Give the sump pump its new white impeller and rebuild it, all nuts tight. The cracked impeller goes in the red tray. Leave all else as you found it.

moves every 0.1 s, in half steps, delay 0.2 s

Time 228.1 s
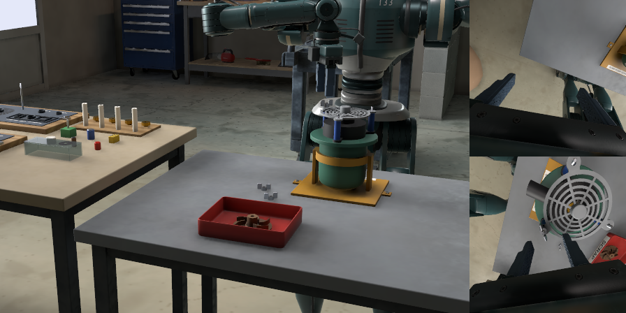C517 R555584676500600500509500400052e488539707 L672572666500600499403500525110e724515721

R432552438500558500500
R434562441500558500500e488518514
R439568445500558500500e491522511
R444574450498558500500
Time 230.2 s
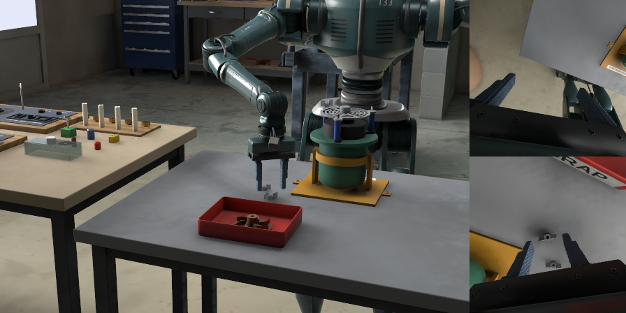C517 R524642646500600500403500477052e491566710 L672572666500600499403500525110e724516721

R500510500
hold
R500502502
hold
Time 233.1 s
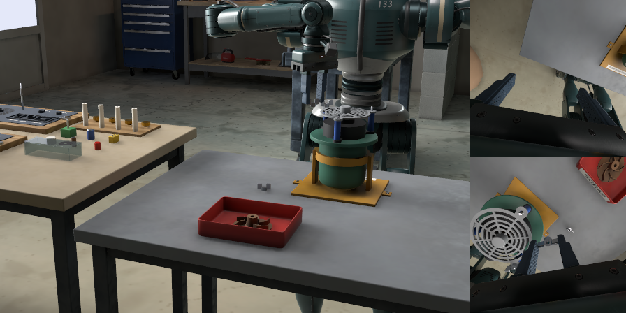C517 R555584658500600500416500445035e495539701 L672572666500600499403500525110e724516721

R601494534500486498500
R599506532500486500500
R596518531500486500500
R582526526500488498500
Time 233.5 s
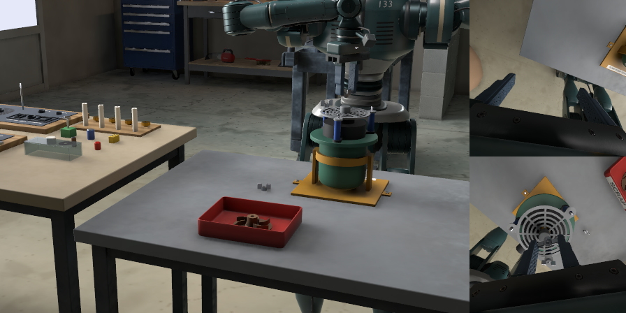C517 R580583666499600500424500436035e508538694 L672572666500600499403500525110e724516721

R556530517500490498500
R529524511
R511512505
hold
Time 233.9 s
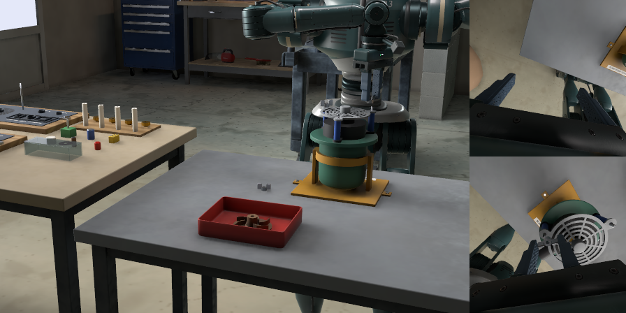C517 R591588670500600500427500431035e518540690 L672572666500600499403500525110e724516721

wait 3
R500502500
R500504500
R502508500
R500510500500498500500
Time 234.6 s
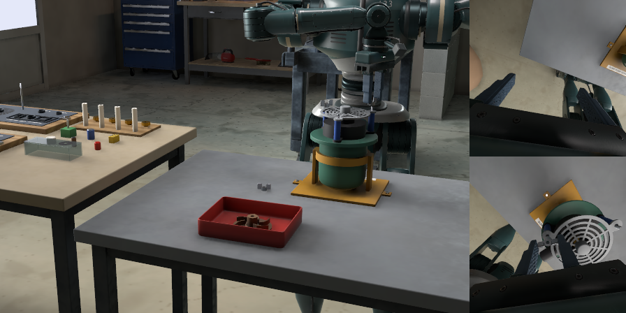C517 R590589670500600500427500431035e518541690 L672572666500600499403500525110e724516721

R500514500
R500514500500508500500
R500510500500548500500
R500504500500588500500
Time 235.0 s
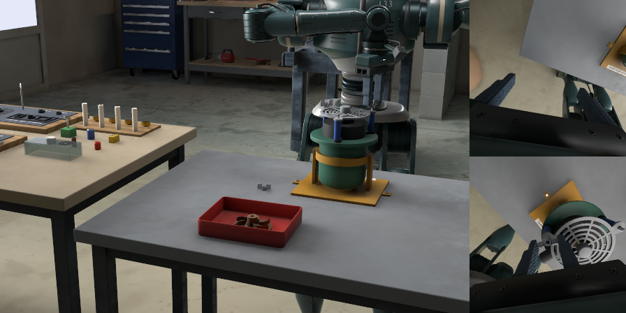C517 R591591670500600500427500431035e518542690 L672572666500600499403500525110e724516721

R500502500500606500500
R500502500500604500500
R500500500500566500500
R500496500500524500500
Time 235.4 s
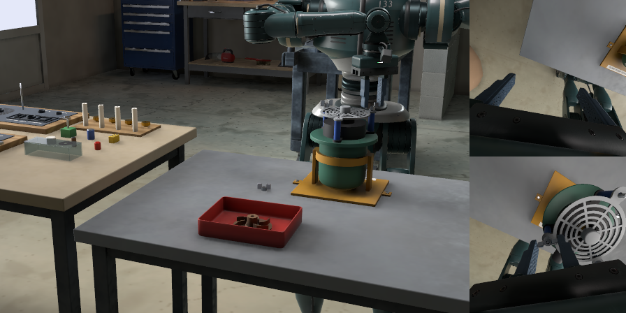C517 R591592670500600500400500497035e518542690 L672572666500600499403500525110e724516721

hold
hold
R500496500500500500511
hold
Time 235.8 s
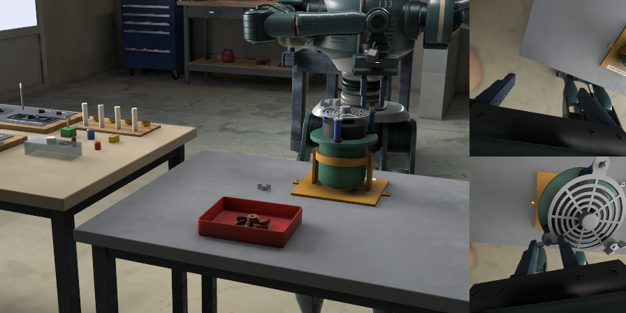C517 R591592670500600500400500507035e518542690 L672572666500600499403500525110e724516721

R500496500
hold
R500500498
R498500484
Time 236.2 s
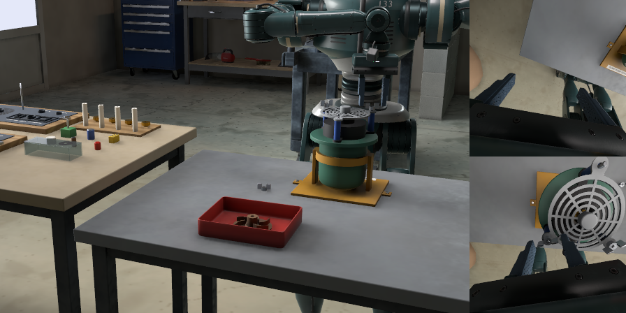C517 R591591670500600500400500508046e518542690 L672572666500600499403500525110e724516721

R501500472
R509500477
R515500492500498500500
R513500521498488500500
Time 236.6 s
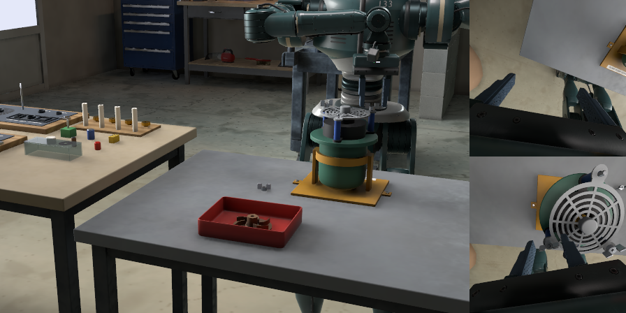C517 R591591667500600500400500507046e520542689 L672572666500600499403500525110e724516721

R510500545498476500500
R510500549500470500500
R515500540502468500500
R523500525502468500500
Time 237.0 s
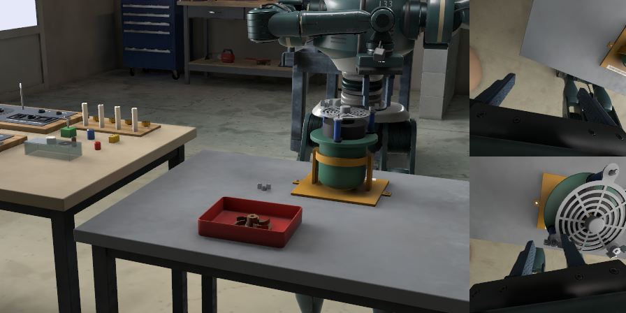C517 R593591672500600499400500495046e520542689 L672572666500600499403500525110e724516721

R528500513500470500500
R530500500500470500500
R527500487500470500500
R517500474500470500500
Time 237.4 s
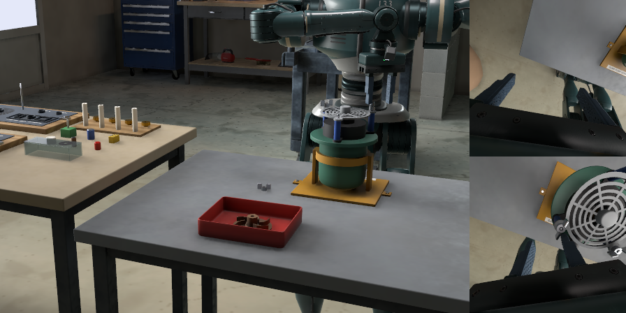C517 R598591677500600500404500472046e525542688 L672572666500600499403500525110e724516721

R506500469500468498500
R495500472500468498500
R483500480500470500500
R471500489500470500500
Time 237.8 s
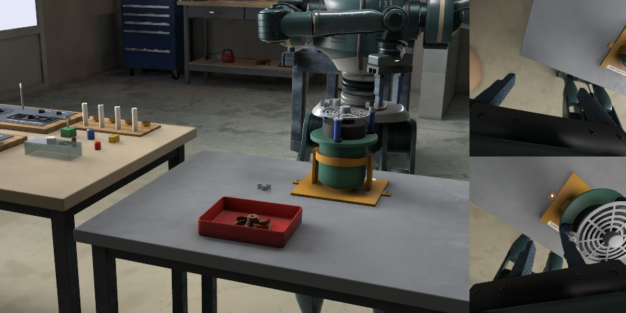C517 R601591672500600500413500450046e527542687 L673572666500600499403500525110e724516721

R462500499500470500500
R459500513500470500500
R465500526500470500500
R472502536500470502500
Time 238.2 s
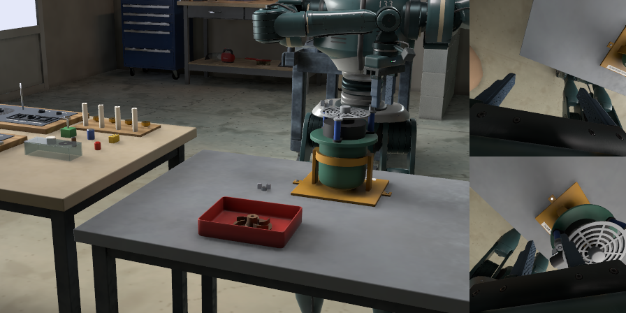C517 R595591671501600500427501431045e521542689 L673572666500600499403500525110e724516721

R482502538500470502500
R496500535500470502500
R508500529500470500500
R521500520502470500500
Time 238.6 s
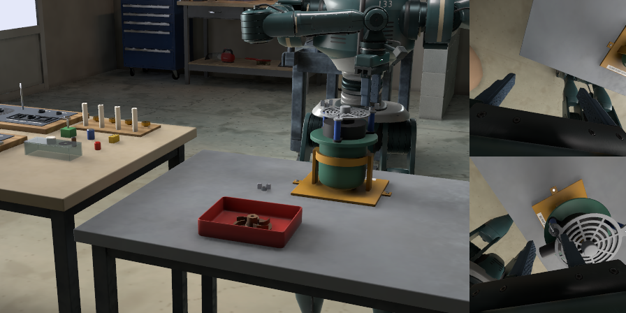C517 R590591678500600500445500416046e516542690 L672572666500600499403500525110e724516721

R529500511502470500500
R530500496500470500500
R529500486500468498500
R517498476500468500500
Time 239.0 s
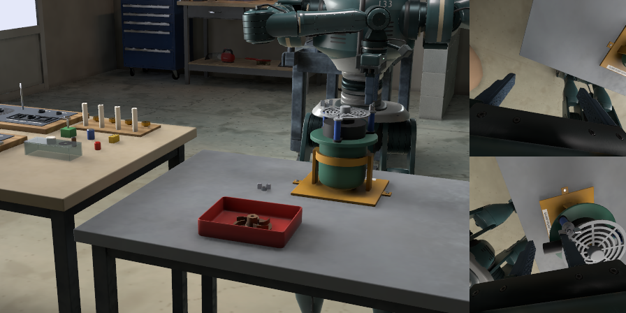C517 R594591681500600500468500405046e520542689 L672572666500600499403500525110e724516721

R505500473500470500500
R489500473500470500500
R475500473500470500500
R463500480500470500500
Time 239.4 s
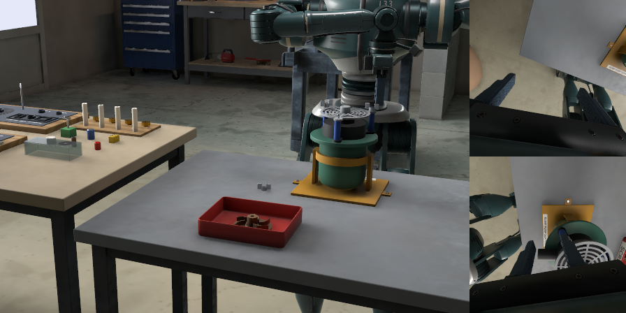C517 R596591677500600500488500401045e522542689 L672572666500600499403500525110e724516721

R457500491500470500500
R454500504498470500500
R457500513498470500500
R472500519500470500500
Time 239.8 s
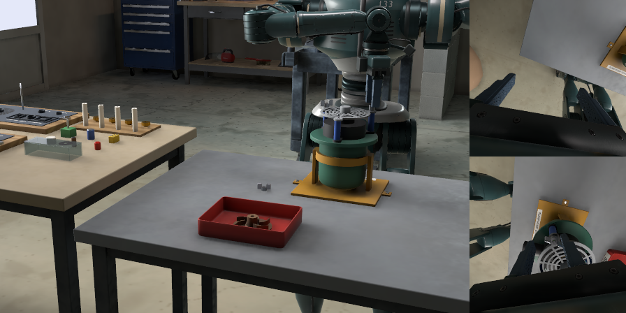C517 R589591673500600500512500401046e514543691 L673572666500600499403500525110e724516721

R485502524502470502500
R499502528502470502500
R511500527500470500500
R522500519500470500500
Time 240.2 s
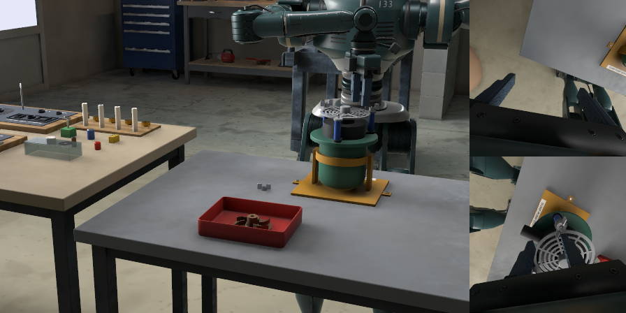C517 R583591677500600500534500406046e510543693 L672572666500600499403500525110e724516721

R529500511500468500500
R530500498500468500500
R522500483500470500500
R511500473500470500500
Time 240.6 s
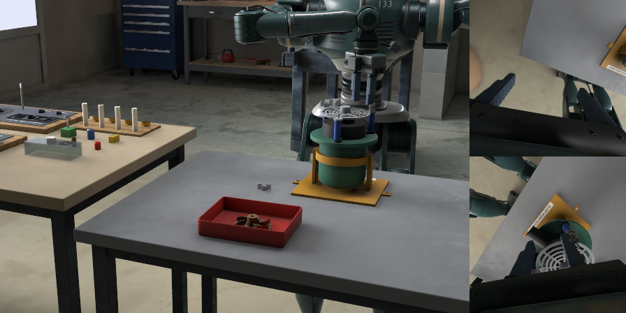C517 R589591680500600500558500418046e514543691 L672572666500600499403500525110e724516721

R504500465500470500500
R489500459500470500500
R477500460500470500500
R466500468500470500500
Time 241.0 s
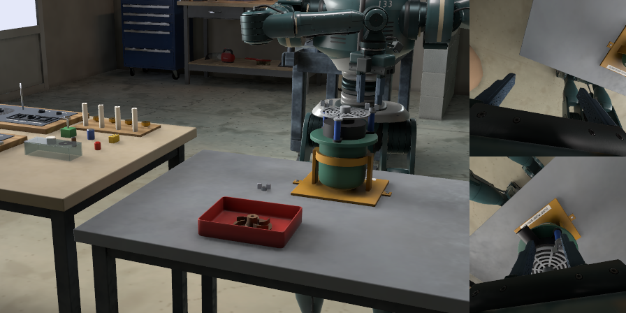C517 R590591675500600500573501432045e516543690 L672572666500600499403500525110e724516721

R467500478498472500500
R488500487498484500500
R513500494
R531500504500500500500
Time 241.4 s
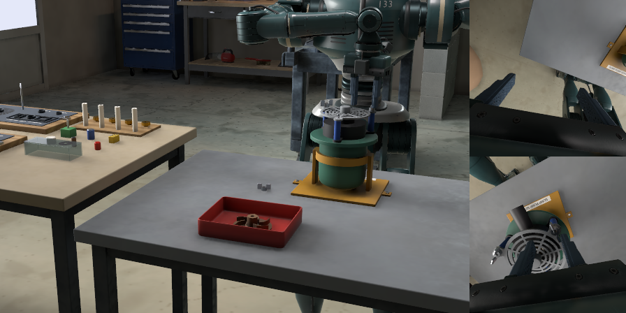C517 R584591669500600500586500449046e513543691 L672572666500600499403500525110e724516721

R536500512
R523500509
hold
hold
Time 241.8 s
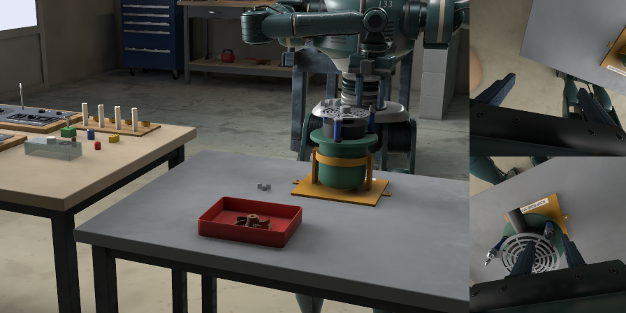C517 R590591670500600500586500450046e518543690 L672572666500600499403500525110e724516721

hold
R500500502500500500460
R500500502500500500460
R500500500500500500460
hold
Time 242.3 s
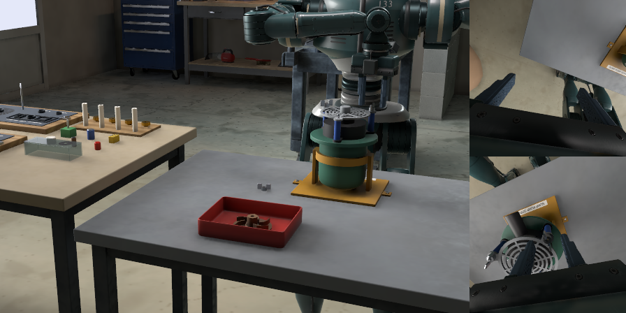C517 R590591670500600500586500449046e518543690 L672572666500600499403500525110e724516721

hold
R500500500500500500460
R500500500500500500465
hold
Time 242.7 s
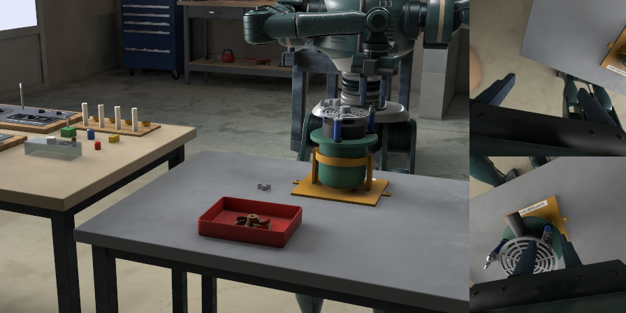C517 R590591670500600500586500449030e518543690 L672572666500600499403500525110e724516721

hold
hold
hold
hold
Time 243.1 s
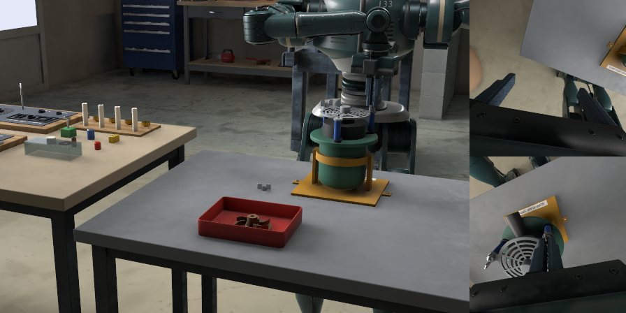C517 R590591670500600500586500449003e518543690 L672572666500600499403500525110e724516721

R500500500500524500500
R500500500500568500500
R500500500500600500500
R500500500500610500500
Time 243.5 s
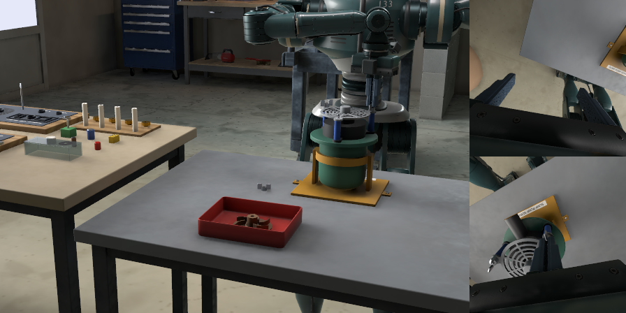C517 R590591670500600500572500431003e518543690 L672572666500600499403500525110e724516721

R502500500500586500500
R502500498500544500500
hold
hold
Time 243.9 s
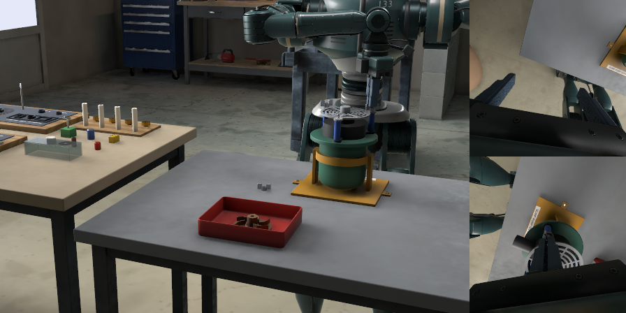C517 R590591670500600501522501402003e518543690 L672572666500600499403500525110e724516721

R502500498498502500540
R502500498498502500540
R500500500500502500540
R500500500500500500536
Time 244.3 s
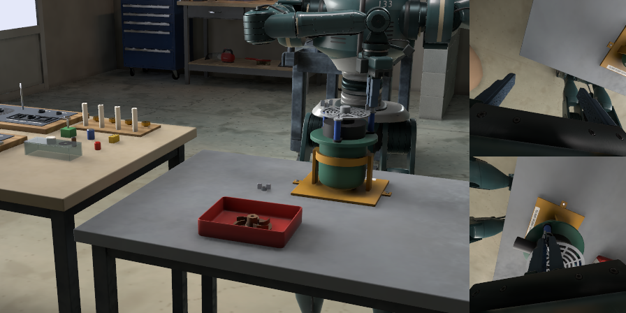C517 R591591670500600500521500402016e518543690 L672572666500600499403500525110e724516721

hold
R500500500
hold
hold
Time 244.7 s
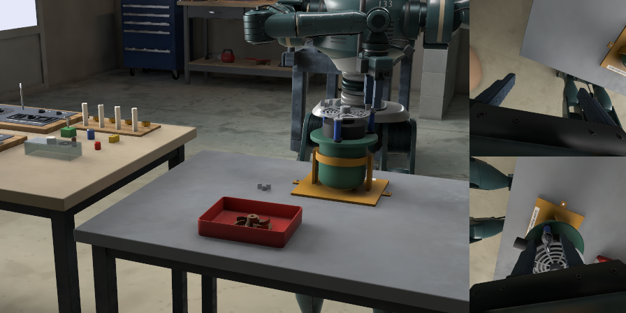C517 R590591670500600500521500402051e518543690 L672572666500600499403500525110e724516721

R500496500
R500480500
R496462500500504500500
R476448499500520500500
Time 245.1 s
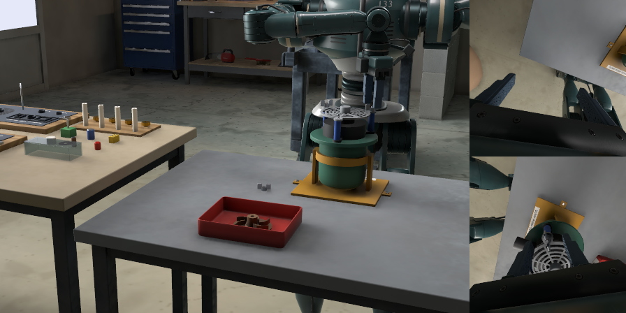C517 R590589670500600500521500402052e518542690 L672572666500600499403500525110e724516721

R451442496500538500500
R423460495500548500500
R405484493500550500500
R396506492500552500500
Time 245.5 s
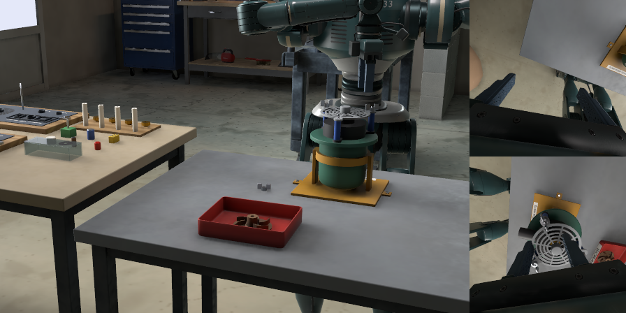C517 R580579669500600500496500400052e510536693 L673572666500600499403500525110e724516721

R396520492500552500500
R401534494500552500500
R403544496500552500500
R407552495500552500500
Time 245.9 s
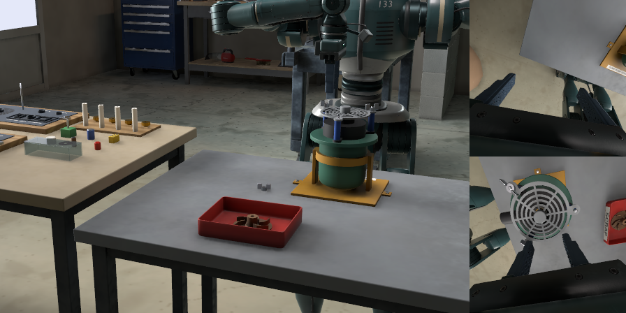C517 R558582667500600500458500409052e493539703 L672572666500600499403500525110e724516721

R413560494500552500500
R421568493502552502500
R427574495500552502500
R435580494500552500500
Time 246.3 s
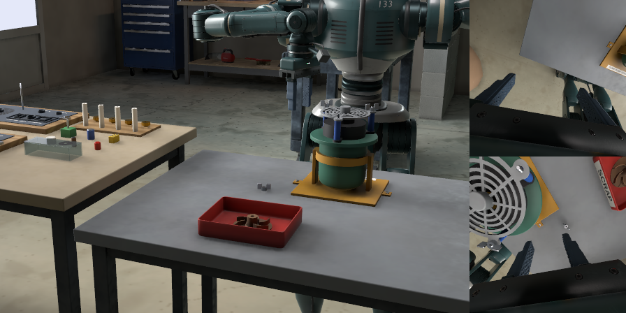C517 R536598665500600500422500437052e482546714 L672572666500600499403500525110e724516721

R441588495500552500500
R451594496500552500500
R462598499498552500500
R471598497498550500500
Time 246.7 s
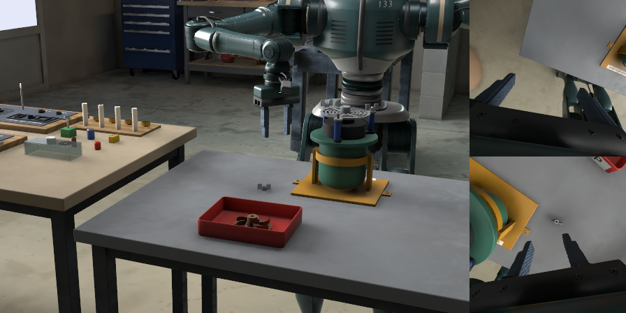C517 R525615664500600501405501468052e477554721 L672572666500600499403500525110e724516721

R480594498500548500500
R490578499500538500500e508528499
R496556500500526502500
R500528500498514502500
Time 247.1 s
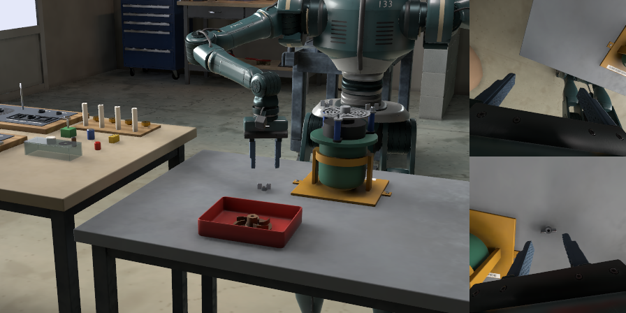C517 R520635664500600500400500502052e478562723 L672572666500600499403500525110e724516721

hold
hold
hold
hold
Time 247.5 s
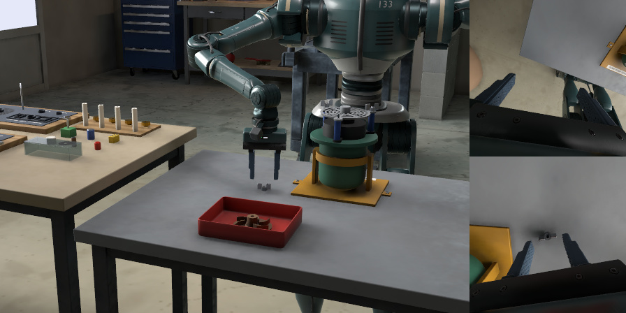C517 R520639664500600500400500509052e479564723 L672572666500600499403500525110e724516721

R500514500
R500526500
R502526502
R500520502
R500514500
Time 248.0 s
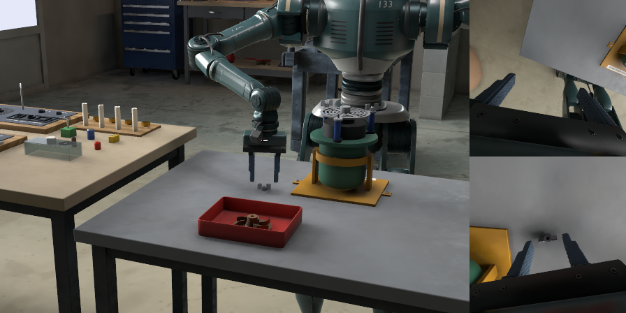C517 R520642664499600500400499508052e479566723 L672572666500600499403500525110e724516721

R500508500
hold
hold
R500500500
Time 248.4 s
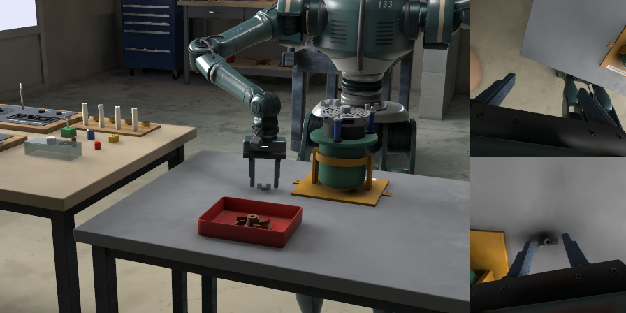C517 R520645664499600500400499508052e480566723 L672572666500600499403500525110e724516721

hold
R500500500500500498460
R500500500500500498460
R500500500500500500460
R500500500502500500463
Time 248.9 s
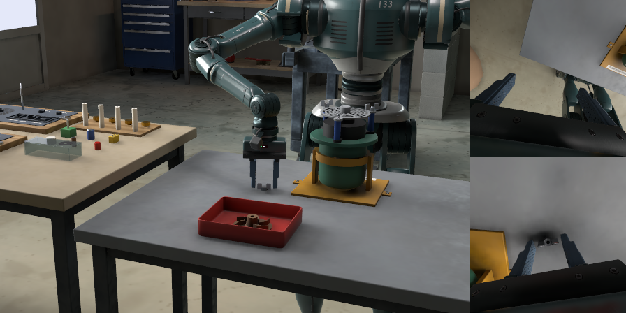C517 R520645664500600500400500508037e480566723 L672572666500600499403500525110e724516721

R500498500
R500482500500500500500
R500460500
R502434500500494500500
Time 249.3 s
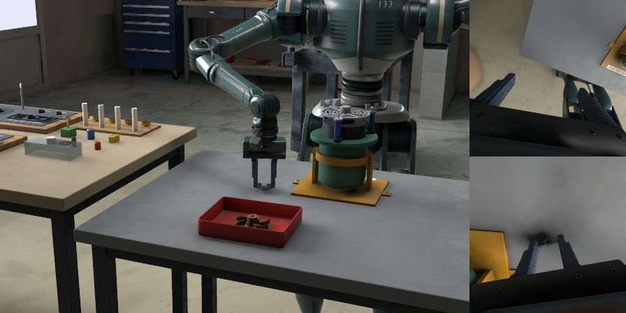C517 R520643664500600500400500508035e479566723 L672572666500600499403500525110e724516721

R504416498500486500500
R509404495500482500500
R515400494500482502500
R525400491500482502500
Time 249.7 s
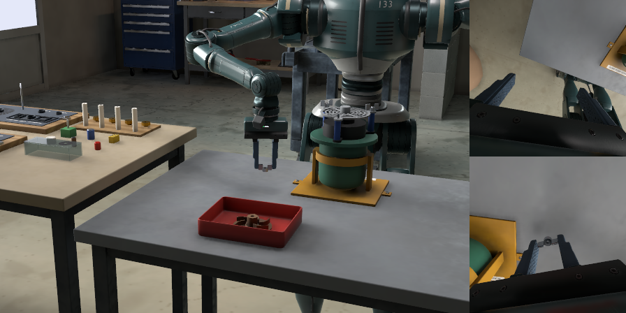C517 R522623663500600499400500498035e477559723 L672572666500600499403500525110e724516721

R533404488500482500500
R542408485502480500500e518456464
R552414482502480500500
R564422476500482500500
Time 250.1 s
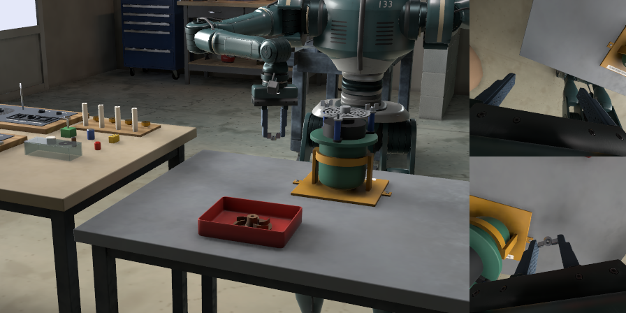C517 R530602660500600500401500483035e479550718 L672572666500600499403500525110e724516721

R571432473500482500500
R581444470500482500500
R587456469500482500500
R591474469500482500500
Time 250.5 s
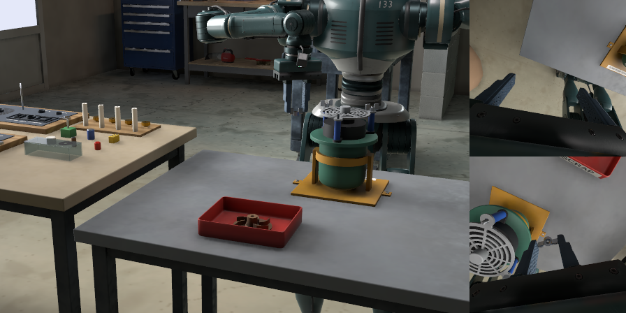C517 R544589656500600500404500472035e489543706 L672572666500600499403500525110e724516721

R589490467498482500500
R568508476498486498500
R542518485500490498500
R517516494
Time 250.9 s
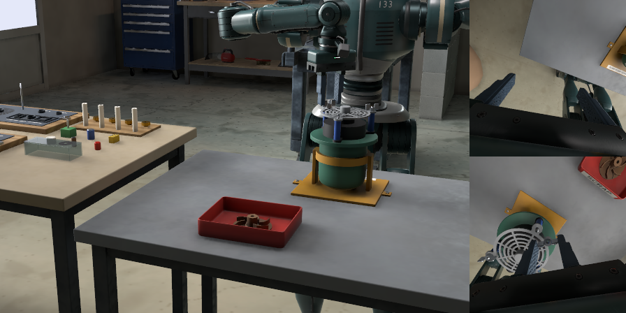C517 R564587650500600500409500459035e504541696 L673572666500600499403500525110e724516721

hold
R500502500
hold
hold
hold
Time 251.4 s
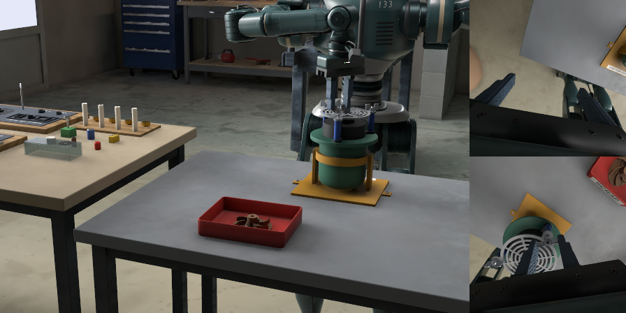C517 R565588649500600500409500458035e506542695 L672572666500600499403500525110e724516721

R500504498
R500508498
R500512500
R500514500
R500518500500508500500
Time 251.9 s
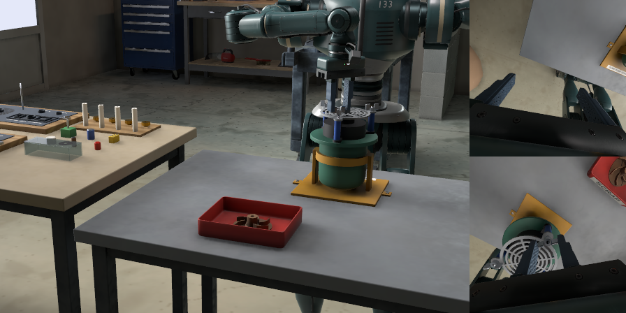C517 R565589649500600500409500458035e506543695 L672572666500600499403500525110e724516721

R500510498498546500500
R500504498498588500500
R500504498500608500500
R500502498500604500500
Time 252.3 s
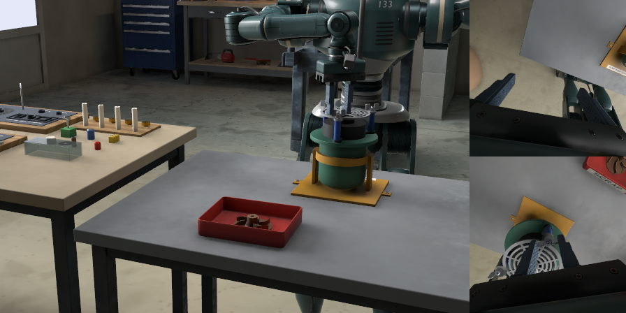C517 R565591649500600500401500490035e506544695 L672572666500600499403500525110e724516721

R500500498498566500500
R500496498
hold
hold
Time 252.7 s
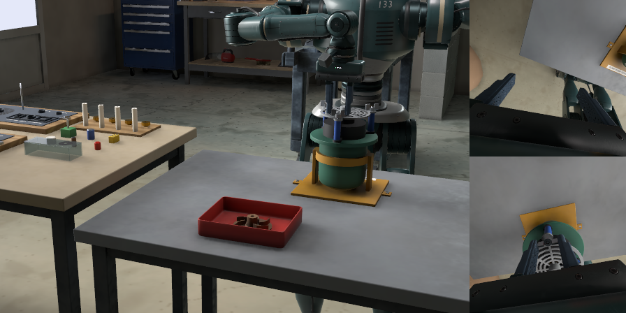C517 R565591649500600500408500539035e506544695 L672572666500600499403500525110e724517721

R500496498500502500511
hold
hold
hold
